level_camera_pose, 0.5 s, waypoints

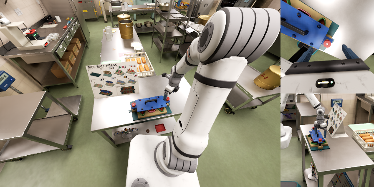R 223 586 453, 0 100 0, 70 0 71, 100. Camera 735, 0 78 62, 100 0 0
R556646363500600500570500571100

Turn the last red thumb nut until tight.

R556632363500600500570500571100
